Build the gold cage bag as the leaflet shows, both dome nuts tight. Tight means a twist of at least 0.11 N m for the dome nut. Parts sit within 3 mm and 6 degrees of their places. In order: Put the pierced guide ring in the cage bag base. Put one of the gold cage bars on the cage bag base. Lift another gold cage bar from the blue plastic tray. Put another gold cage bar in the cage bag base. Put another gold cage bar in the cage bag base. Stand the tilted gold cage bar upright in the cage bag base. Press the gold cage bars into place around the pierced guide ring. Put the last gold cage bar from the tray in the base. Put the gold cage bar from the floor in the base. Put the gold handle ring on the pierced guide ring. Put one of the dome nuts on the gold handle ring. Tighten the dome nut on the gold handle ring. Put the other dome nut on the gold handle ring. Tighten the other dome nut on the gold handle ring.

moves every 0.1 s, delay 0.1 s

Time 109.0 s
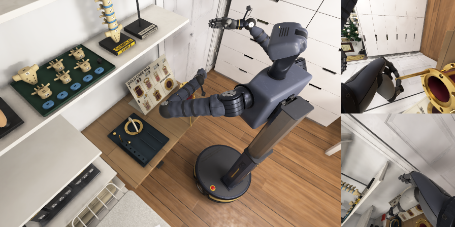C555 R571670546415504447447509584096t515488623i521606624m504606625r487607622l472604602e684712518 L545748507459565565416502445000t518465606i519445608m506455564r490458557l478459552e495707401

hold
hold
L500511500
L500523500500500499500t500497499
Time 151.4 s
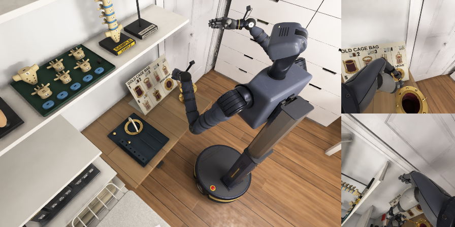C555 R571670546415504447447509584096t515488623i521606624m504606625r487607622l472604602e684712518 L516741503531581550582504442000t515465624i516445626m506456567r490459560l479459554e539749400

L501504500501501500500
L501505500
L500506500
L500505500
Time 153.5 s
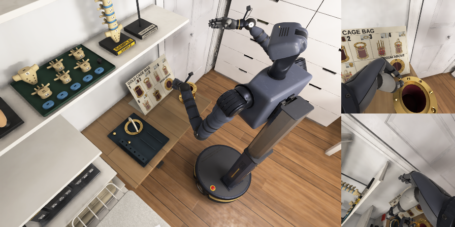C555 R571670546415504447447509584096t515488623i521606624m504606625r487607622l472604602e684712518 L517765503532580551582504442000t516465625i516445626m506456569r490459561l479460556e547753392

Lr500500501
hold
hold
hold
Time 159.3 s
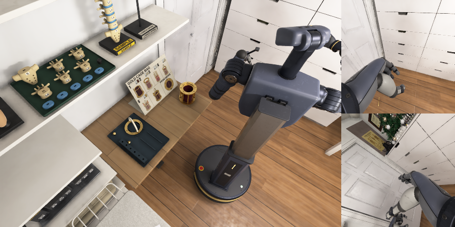C555 R717670526410504542543509590096t515488623i521606624m504606625r487607622l472604602e755712417 L652744546560580501495504400019t515477624i515429625m506457574r490459566l479461560e577751470

B515500501
B524500500
B534500500
B542500499
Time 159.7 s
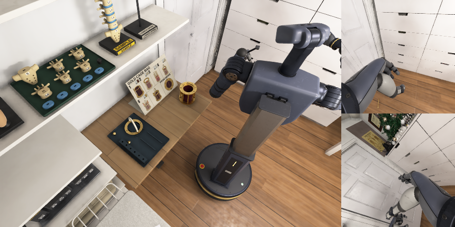C555 R719670532409504542542508590096t515488623i521606624m504606625r487607622l472604602e757712422 L653744552560580501496504400019t515477624i515429625m506457574r490459566l479461560e579751475

B550500499
B557500499
B562500500
B566500500
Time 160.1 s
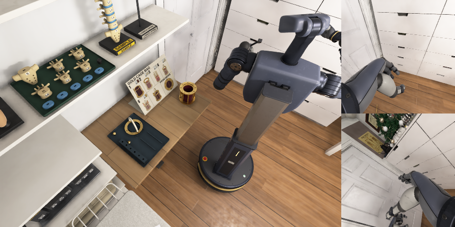C555 R729670553409504542542508590096t515488623i521606624m504606625r487607622l472604602e766712441 L663744573560580501496504400019t515477624i515429625m506457574r490459566l479461560e587751494

B569500500
B570500500
B570500500
B569500501
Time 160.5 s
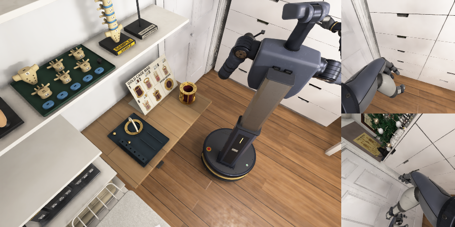C555 R741670580409504542542509590096t515488623i521606624m504606625r487607622l472604602e778712467 L675744600560580501496504400019t515477624i515429625m506457574r490459566l479461560e599751520

B565500501
B561500500
B555500500
B548500500
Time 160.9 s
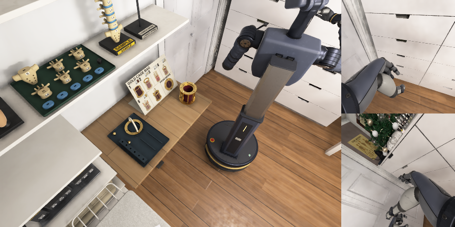C555 R752670606409504542542509590096t515488623i521606624m504606625r487607622l472604602e789712493 L687744625560580501496504400019t515477624i515429625m506457574r490459566l479461560e611751546

B540500500
B532500500
B522500500
B512500500
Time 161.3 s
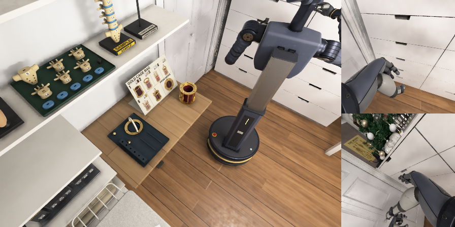C555 R759671621409504542542509590096t515488623i521606624m504606625r487607622l472604602e797712509 L693744640560580500496504400019t515477624i515429625m506457574r490459566l479461560e618751562

hold
hold
hold
hold
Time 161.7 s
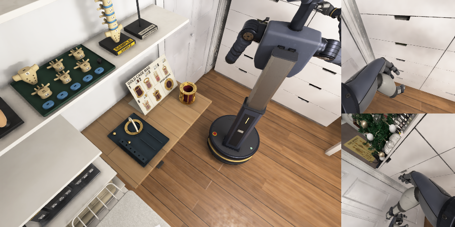C555 R760670621409504542542508590096t515488623i521606624m504606625r487607622l472604602e798712512 L694744641560580501496504400019t515477624i515429625m506457574r490459566l479461560e619751565

hold
hold
hold
hold
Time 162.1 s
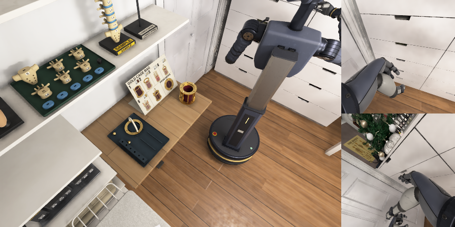C555 R760670622409504542542509590096t515488623i521606624m504606625r487607622l472604602e798712512 L694744642560580501496504400019t515477624i515429625m506457574r490459566l479461560e619751565

hold
Lt500503501i500496501
Lt500513502i499485502
Lt500525501i500473500
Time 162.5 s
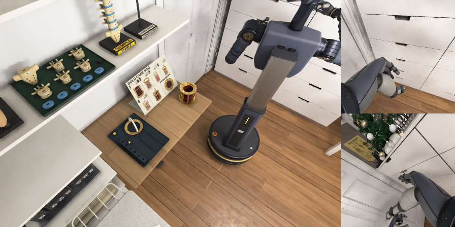C555 R760670622409504542542509590096t515488623i521606624m504606625r487607622l472604602e798712512 L694744641560580501496504400022t515479624i515427626m506456574r490459566l479461560e619751565

Lt500530499i500472498
Lt500523497i501480497
hold
hold
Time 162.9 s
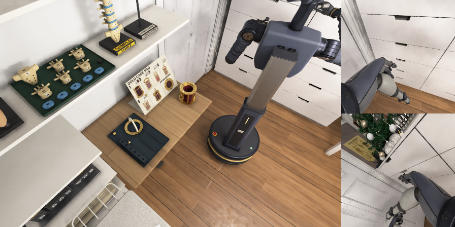C555 R760670621409504542542508590096t515488623i521606624m504606625r487607622l472604602e798712512 L694744641560580501496504400069t515510624i515396624m506456574r490459566l479461560e619751565

hold
L490508496499497501500t501497501i500508502
L479517491498493503500t501488501i500516500
L469524487497489504500t500489501i500516497
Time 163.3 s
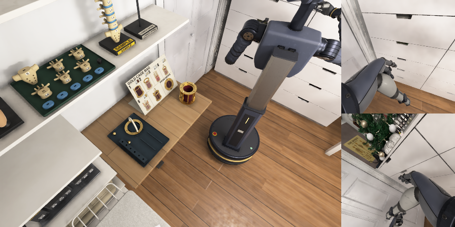C555 R760670622409504542542509590096t515488623i521606624m504606625r487607622l472604602e798712512 L691747640559581502499503400068t515511623i515399625m506456574r490459566l479461560e619751563

L463529485496487505500t500488500i500512492
L461532484495487506500t500491495i501512483
L460533484495486506500t500489489i501511486
L460533484495486506500t500488483i501510491
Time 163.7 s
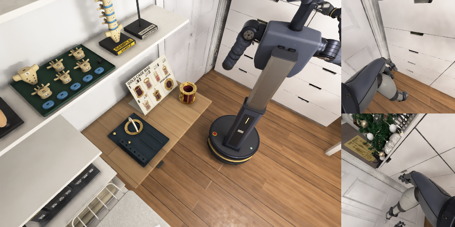C555 R759670621409504542542508590096t515488623i521606624m504606625r487607622l472604602e798712512 L675759634552585507517497402041t516494622i516421612m506456574r490459566l479461560e612754550

L460533484496486506500t501490486i501510498e483499466
L460533484496486506500t501488492i501507500e480496470
L460533484495486506500t501489497i500505500e478493474
L460533484495486506500t500493500i500501500e482493475
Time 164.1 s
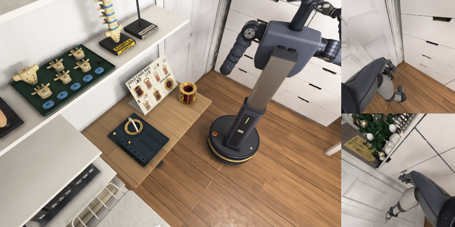C555 R760670621409504542542509590096t515488623i521606624m504606625r487607622l472604602e798712512 L658773626543590511538493408021t517480607i517431608m506456574r490459566l479461560e605754535

L460534484495486506500t500502500i500501500m500500498r500500498l500500499e489494473
L460534484495486506500t500503500i500502500m499500500r500501500l500501500e495495473
L461533484495486506500t500498500e492494478
L461533484496486506500m500500501e485492485
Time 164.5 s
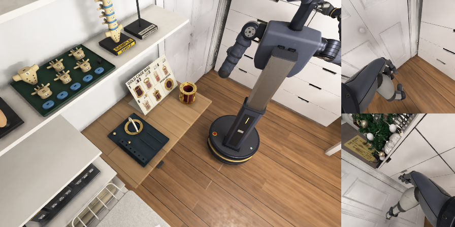C555 R760670622409504542542508590096t515488623i521606624m504606625r487607622l472604602e798712512 L641788619533593512557490418019t517478606i517433608m506456573r491460566l478461559e600751523

L460533484496486506500t500496500i500501500e487493487
L459533484495486506500t500500499
L460533485495486506500t500500499i500502499m500500499r499499498l501499499
L461533485495486506500t500501500i500501500m500500501r500499500l501499500e498496492
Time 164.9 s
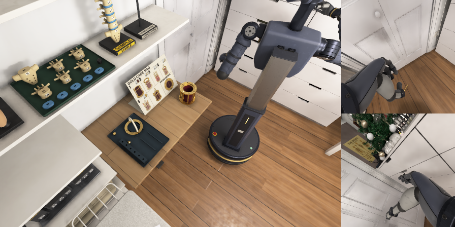C555 R759670622409504542542509590096t515488623i521606624m504606625r487607622l472604602e798712512 L623802612523597511573490433014t517474606i517434608m506457574r491460566l478461560e595748517

L461533484495486506500t500499500i500501500m500500499r500500499l500499499e490495498
L460533484495486506500m500500498r500500499l500500499e492497500
L459534485495486506500t501497500i500500501m500500501r500500501l500500501e500500499
L460533485496486506500t500499500i500501500m500500501r500500501l500501500e505502500
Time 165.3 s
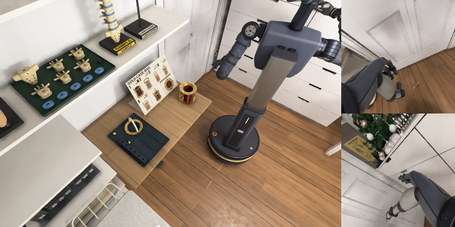C555 R760670622409504542542509590096t515488623i521606624m504606625r487607622l472604602e798712512 L606817605513599508586492450013t517474606i517435608m506457572r490460565l479461558e593746515

L461532485496486506500t501499500i500499500l500500501e506503502
L462532485495487506500e506504506
L464530486496488505500e506504508
L470524489497489505500e504504508
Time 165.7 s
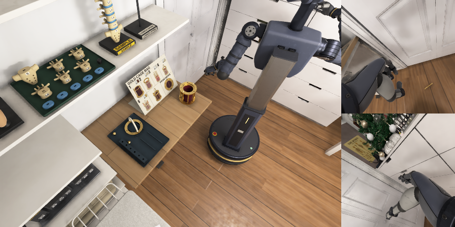C555 R760670621409504542542509590096t515488623i521606624m504606625r487607622l472604602e798712512 L589831598504600503595497468012t518472606i517434608m506457574r490460566l478461559e595747516

L479518492497492504500
L488509496498496502500
hold
hold
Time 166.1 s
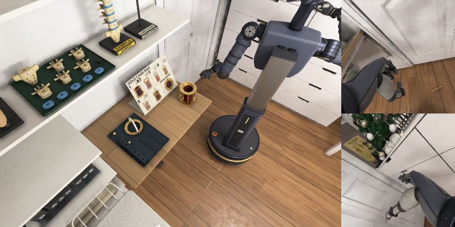C555 R759670622409504542542509590096t515488623i521606624m504606625r487607622l472604602e798712512 L581837594500600500597500478012t518472606i517434608m506457574r490460566l478461560e596749519

hold
hold
Le516504496
Le531508492
L501500500e537509493
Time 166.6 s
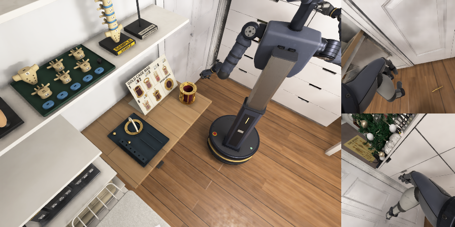C555 R759670622409504542542509590096t515488623i521606624m504606625r487607622l472604602e798712512 L581837595500600500597500477012t518472606i517434608m506457574r490460566l478461560e599749518

Le537508495
Le538507498
Le538505501
Le538504504
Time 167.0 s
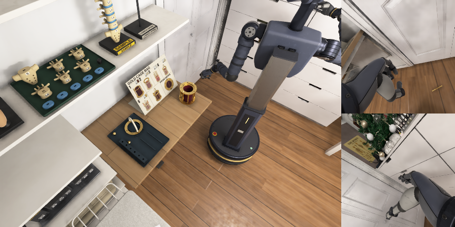C555 R760670621409504542542509590096t515488623i521606624m504606625r487607622l472604602e798712512 L581837594500600500597499477012t518472606i517434608m506457574r490460566l478461560e615753516

Le529502504
hold
hold
hold
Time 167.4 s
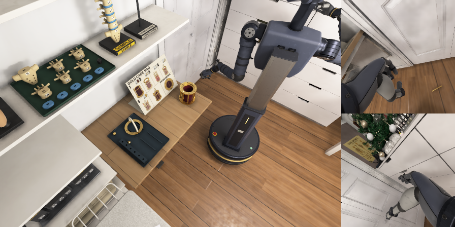C555 R760670622409504542542509590096t515488623i521606624m504606625r487607622l472604602e798712512 L581837594500600500597500477012t518472606i517434608m506457574r490460566l478461560e626754518

hold
R500501500 L500501500
R500505500e500505500 L500504500e501505500
R500509500e500509500 L500509500e501510500
